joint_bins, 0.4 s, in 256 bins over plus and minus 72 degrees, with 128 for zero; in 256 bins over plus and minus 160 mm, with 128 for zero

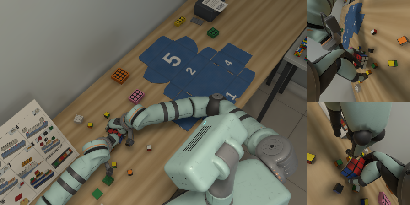R joints 76 20 -61 90 65 -84 68, 525 100 58, 0 0 -100, 80 60 0, 41, tips 14 12 105, 18 74 105, 5 57 104. L joints 53 64 -41 130 77 -79 19, 476 158 101, 35 21 -91, -38 92 7, 18, tips 13 -18 105, 13 -61 105, 5 -37 62. Torso joints 184. Base. Camera -49 246 1185, 47 -26 -84, -49 -87 -1

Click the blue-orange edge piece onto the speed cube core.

128 128 128 128 128 128 128 88 124 103 140 129 141 132 129 139 131 128 128 128 128 128 128 128 59 128 128 128 128 128 128 128 128 128 128 128 128 128
